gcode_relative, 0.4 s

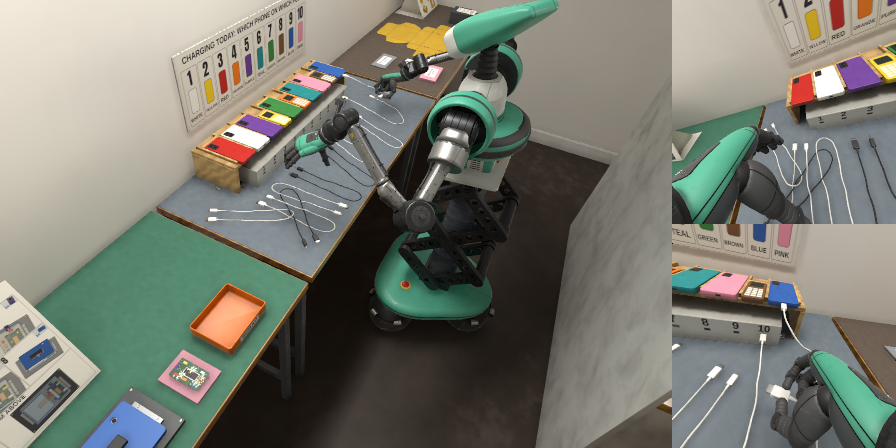R 479 -289 70, 13 40 -91, 94 -33 -1, 4, tips 19 33 107, 19 59 108, 7 45 63, -10 42 56, -22 42 51. L 436 428 203, 7 -16 -98, -91 -42 0, 96, tips 15 12 123, 21 -106 124, 4 -106 125, -13 -107 122, -28 -104 102. Base. Camera -85 1346 1014, 28 -64 -72, -88 -46 6

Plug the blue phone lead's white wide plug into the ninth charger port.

T1 G91 G1 X13.3 Y39.5 Z2.5 A0.3 B-0.3 C-25.7 S0.0
